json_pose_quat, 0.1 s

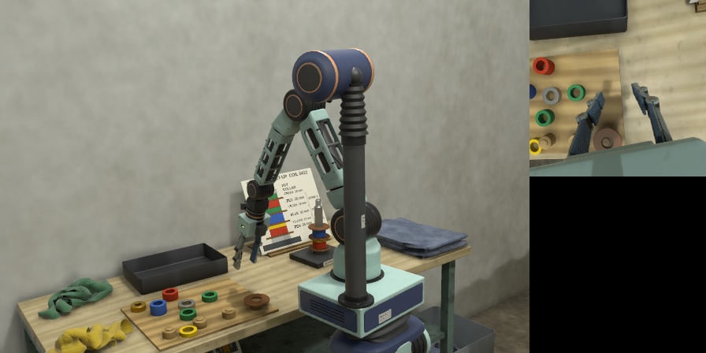R 501 21 979, 34 1 -94, 3 -100 0, 63. Base. Camera -942 1148 1674, 74 -63 -22, -66 -75 -5
{"arm": {"position": [0.501, 0.021, 0.979], "rotation": [0.000, -0.985, -0.016, -0.175], "gripper": 0.063}, "base": [0.000, 0.000, 0.000]}

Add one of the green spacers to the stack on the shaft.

{"arm": {"position": [0.508, 0.074, 0.968], "rotation": [0.004, -0.983, -0.033, -0.179]}}
